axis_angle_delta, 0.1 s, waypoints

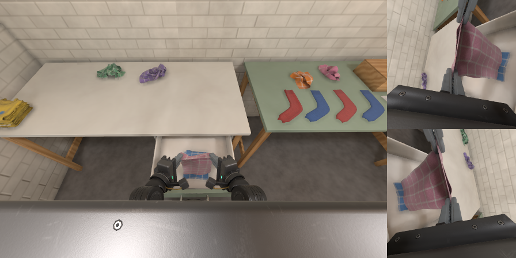R 339 -76 978, 79 38 -48, 52 1 86, 2. L 338 55 976, 80 -38 -47, -51 0 -86, 2. Base. Head 0 57. Camera 120 0 1528, 54 0 -84, 0 -100 0

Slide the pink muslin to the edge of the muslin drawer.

right position: 0.0 -0.1 -0.1; rotation: -0.16 0.00 -0.99 1.0; gripper: 0.0
left position: 0.0 0.1 0.0; rotation: 0.26 -0.06 0.96 0.4; gripper: 0.1
base: 0.0 0.0 0.0
head: 0.5 0.0
